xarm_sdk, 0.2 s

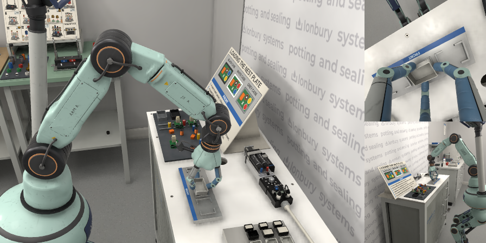R 415 -51 44, -17 7 -98, 84 54 -10, 43, tips 0 -30 147, 24 14 147, -26 15 146. Base. Camera 185 -920 845, 17 83 -53, 98 -20 0
arm.set_servo_cartesian([415.3, -51.5, 44.3, -174.0, -8.8, 121.9])
arm.set_gripper_position(254)
arm.move_thumb(0.0, -30.3, 146.7)
arm.move_index(24.4, 13.6, 146.6)
arm.move_middle(-25.7, 14.6, 146.5)
base.move(0.0, 0.0, 0.0)

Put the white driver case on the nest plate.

arm.set_servo_cartesian([417.3, -53.9, 44.3, -174.0, -8.8, 121.9])
arm.set_gripper_position(163)
arm.move_thumb(0.0, -25.0, 144.9)
arm.move_index(22.2, 12.4, 146.1)
arm.move_middle(-20.7, 8.7, 144.5)
base.move(-0.1, 0.2, 0.0)
